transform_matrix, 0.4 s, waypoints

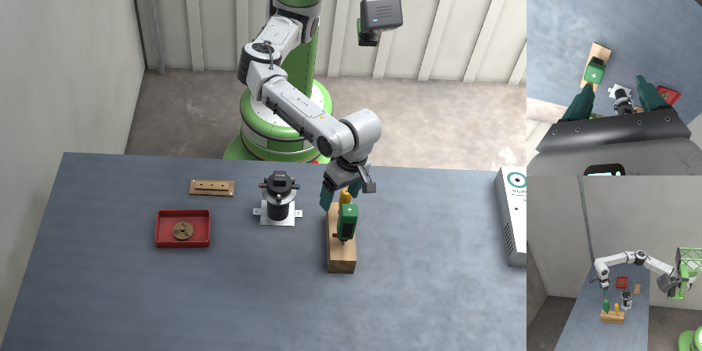R 924 110 1158, 7 -8 -99, 57 -81 11, 76. Base. Camera 1807 -57 2344, -62 -1 -78, -4 100 2
matrix: 0.818 0.570 0.072 0.924 0.575 -0.814 -0.085 0.110 0.010 0.111 -0.994 1.158; gripper: 0.076
base: 0.000 0.000 0.000

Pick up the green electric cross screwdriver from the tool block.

matrix: 0.953 0.301 0.021 0.913 0.302 -0.952 -0.053 0.136 0.004 0.057 -0.998 1.146
